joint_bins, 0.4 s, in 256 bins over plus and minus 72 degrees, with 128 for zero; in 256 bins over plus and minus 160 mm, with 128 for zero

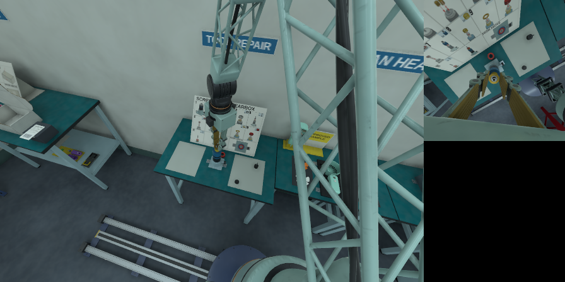R joints -34 37 125 -1 19 74, 541 347 193, 0 0 -100, -63 -77 0, 33. Torso joints 225. Camera 51 232 864, 58 18 -79, 29 -96 0

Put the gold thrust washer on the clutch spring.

128 129 128 128 127 128 41 128
